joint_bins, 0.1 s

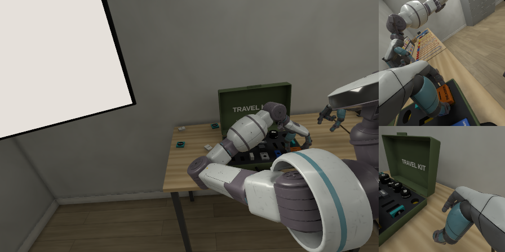R joints 75 82 -42 119 87 -48 35, 656 -330 926, -4 44 -90, 99 13 1, 40, tips 22 16 153, 21 99 155, 9 54 93. L joints 92 27 -59 115 85 -80 -22, 558 -100 888, -1 -1 -100, 18 98 -1, 50, tips 21 -21 153, 34 -92 154, 9 -92 154. Torso joints 348. Base. Camera -223 477 1601, 86 -6 -51, -15 -98 -14

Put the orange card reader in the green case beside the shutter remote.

128 128 128 128 128 128 128 85 128 128 128 128 128 128 128 128 128 128 127 127 127 127 127 130 77 128 128 128 128 128 128 128 128 128 128 128 128 128
